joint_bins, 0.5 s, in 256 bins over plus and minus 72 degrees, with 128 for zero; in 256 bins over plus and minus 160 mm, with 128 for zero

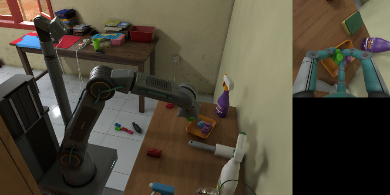R joints -18 21 88 19 66 -35, 554 291 92, 14 57 -81, 93 21 31, 26, tips 0 -24 146, 13 7 143, -21 13 146. Torso joints 296. Camera 552 -533 770, -21 78 -59, 96 26 0

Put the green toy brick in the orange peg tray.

130 136 117 121 134 131 20 128 128 128 128 128 128 128 128 128 128
